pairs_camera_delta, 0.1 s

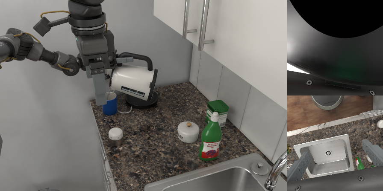R -105 -23 557, 1 84 54, -33 -51 80, 110. L -56 -168 1146, 99 -4 -15, 10 -54 84, 24. Camera 785, -1 -84 -54

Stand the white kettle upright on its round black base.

R: position x=-1 y=+1 z=-2 rotation rx=+0.1 ry=+0.0 rz=+0.0 | L: position x=+26 y=+13 z=+3 rotation rx=+1.0 ry=-4.1 rz=+6.4 grip=-23
